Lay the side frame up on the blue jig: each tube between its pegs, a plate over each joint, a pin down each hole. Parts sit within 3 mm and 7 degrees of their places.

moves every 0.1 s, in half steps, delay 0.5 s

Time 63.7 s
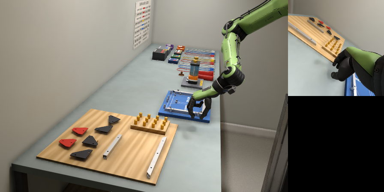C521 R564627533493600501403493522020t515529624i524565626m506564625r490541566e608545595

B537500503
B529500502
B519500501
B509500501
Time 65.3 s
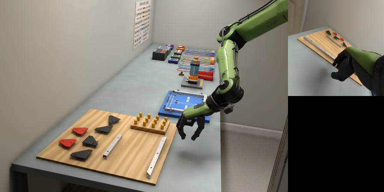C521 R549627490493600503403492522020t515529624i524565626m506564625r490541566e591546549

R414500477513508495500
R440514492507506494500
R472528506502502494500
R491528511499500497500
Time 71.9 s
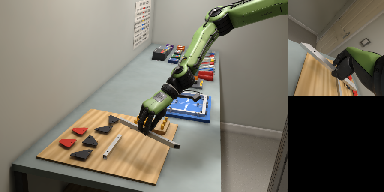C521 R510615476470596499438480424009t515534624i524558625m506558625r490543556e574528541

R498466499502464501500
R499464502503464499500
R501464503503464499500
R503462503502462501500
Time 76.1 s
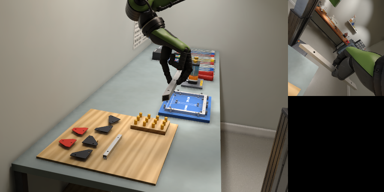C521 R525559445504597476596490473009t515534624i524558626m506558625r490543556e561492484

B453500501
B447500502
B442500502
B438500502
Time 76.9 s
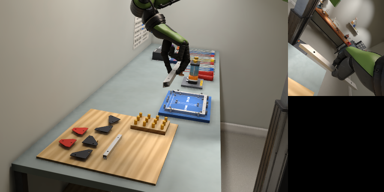C521 R528560472504597476596490473009t515534624i524558626m506558625r490543556e564492511

B425500502
B424500502
B423500502
B424500502
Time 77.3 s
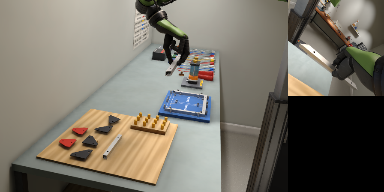C521 R531560498504597476596490474009t515534624i524558626m506558625r490543556e567492537

B425500502
B427500502
B429500502
B432500502
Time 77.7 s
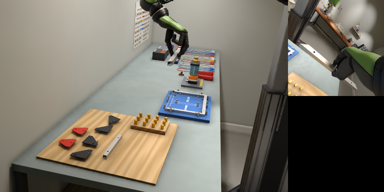C521 R535559529504597475596490474009t515534624i524558626m506558625r490543556e570492568

B436500502
B440500501
B445500501
B450500501
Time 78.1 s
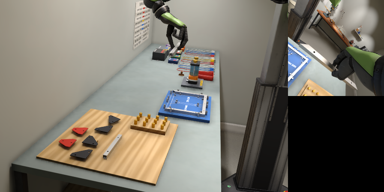C521 R538559559504597475596490475009t515534624i524558626m506558625r490543556e574492598

B455500501
B461500501
B467500501
B474500501
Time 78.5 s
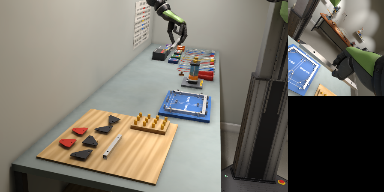C521 R541559586504597475596490475009t515534624i524558626m506558625r490543556e577492625

B481500501
B488500500
hold
hold
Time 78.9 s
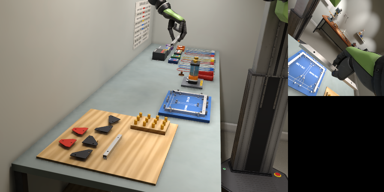C521 R544559605504597475596490475009t515534624i524558626m506558625r490543556e579492644

hold
R501502498
R502506501e500508500
R501514503e500516500
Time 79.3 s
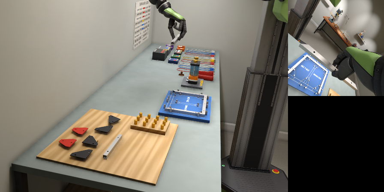C521 R545559613504597475596490476009t515534624i524558626m506558625r490543556e579492652

R501524503e500528500
R500534500e500536500
R501542498e500542500
R501548498t504527489i496485494e500544500
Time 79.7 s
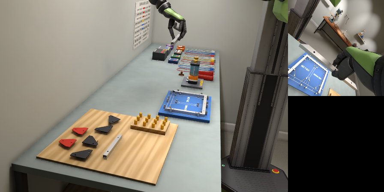C521 R544560612504597476596490476009t515534624i524558626m506558625r490543556e579492652

R501552498e500546500
R500550500e500546500
R500548500e500546500
R500548500e500546500
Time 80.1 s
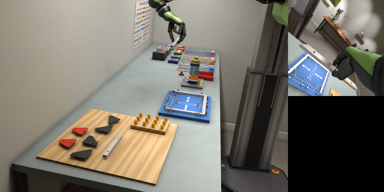C521 R545565613504597475596490476009t515534624i524558626m506558625r490543556e579497652

R501548498e500546500
R500546500e500546500
R500544500e500546500
R500546500e500546500
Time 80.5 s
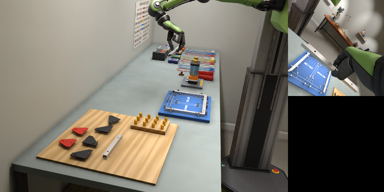C521 R545575613504597475596490475009t515534624i522558626m506558625r490543556e579507652

R501546498e500546500
R501546498e500546500
R500546500t502527489i499485494m500488494e500546500
R500548500e500546500
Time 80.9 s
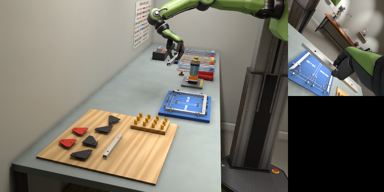C521 R545585613504597475596490475009t515534624i522558626m506558625r490543556e579517652

R500548500e500546500
R500546500e500546500
R498546499e500546500
R500548500e500546500
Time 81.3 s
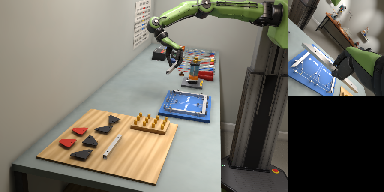C521 R545595613504597475596490475009t515534624i522558626m506558625r490543556e579527652

R500548500e500546500
R500546500e500546500
R500546500e500546500
R500546500e500546500
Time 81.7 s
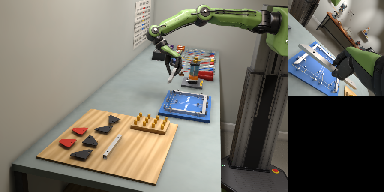C521 R545605613504597475596490475009t515534624i525557626m507558625r490543556e579537652

R500544500e500546500
R500536500e501544498
R500528500e501536498
R501518498e501524498
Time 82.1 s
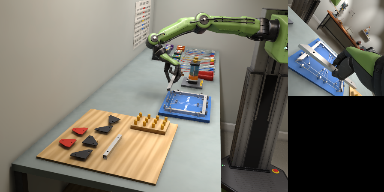C521 R545615613504597475596490475009t515534624i525557626m507558625r490543556e579547652

R501510498e500512500
hold
hold
hold
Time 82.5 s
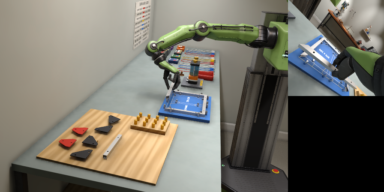C521 R545625613504597475596490475009t515534624i525557626m507558625r490543556e579557652

R502504490503500503500
R501508481506500507500
R503510482
R505512489
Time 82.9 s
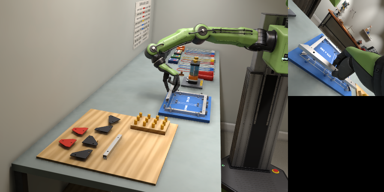C521 R544627612504597475596490476009t515534624i525557626m507558625r490543556e579560652

Rt504527488
hold
R502500501500500500500
hold
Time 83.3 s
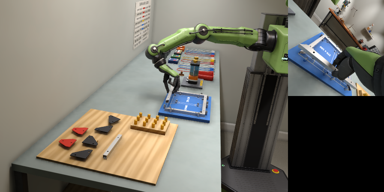C521 R544628610501598478597493475009t515534624i525557626m507558625r490543556e580559651

hold
hold
hold
hold
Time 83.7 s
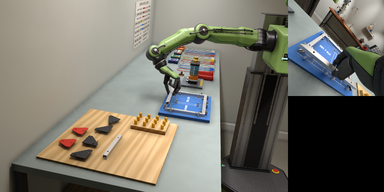C521 R545629609501598478597493475009t515534624i525558626m507558625r490543556e580559650

R502502494
R504506491499502502500
R504512491
R502514496499500502500
R499510502501500503500
R495506502500500504500
hold
R497502501
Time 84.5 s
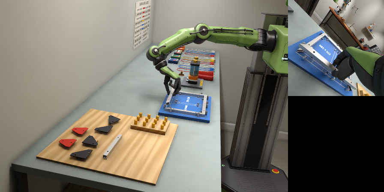C521 R545630608501598478597494475009t515534624i525558626m507558625r490543556e580559650

R499506502501500503500
R500512500
R500516500500500504500
R500518500
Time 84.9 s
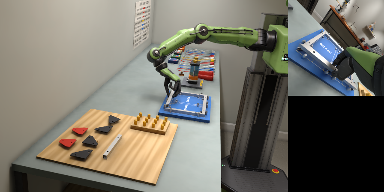C521 R545632608499598478597496474009t515534624i525558626m507558625r490543556e580559650

R500514500501500503500
R500510500
hold
hold
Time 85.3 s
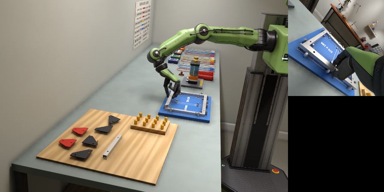C521 R545634608497598478597497475009t515534624i525558626m507558625r490543556e580559650

R500500500500500500500
Rt504527489m498486493
hold
hold
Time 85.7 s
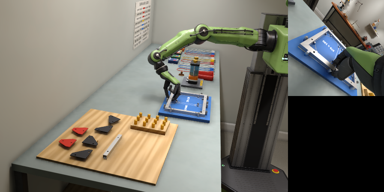C521 R545637608495598479597499475009t515534624i525558626m507558625r490543556e580560650

hold
hold
hold
R499500502
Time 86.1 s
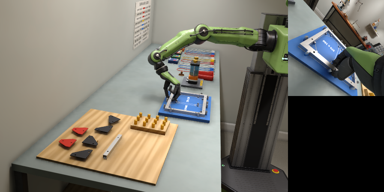C521 R545637608495598479597500474009t515534624i525558626m506558625r490543556e580560650

hold
hold
hold
R499500497t504525490m501487493
R499500497499500502500t504524491i497487495m501488494
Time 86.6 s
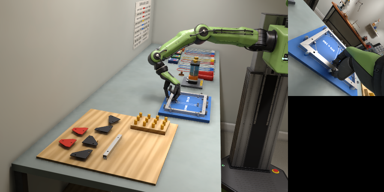C521 R545637608495598479597500475009t515534624i525557626m505558625r490543556e580560650

Rt504523491
Rt502517494i497490496m499492496
Rt501506499i499497499m499497499
Rt500499500i500501500m500501500
Rt500498500i501502500m500502500
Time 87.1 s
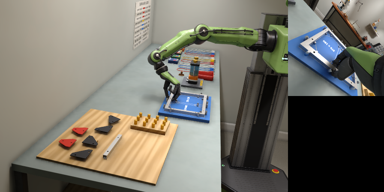C521 R545637608495598479597500474009t515534624i524557626m506558625r490543556e580560650

Rt500498500i501503500m500503500
Rt500497500i500504500m500504500
Ri500504500
Rt500499500
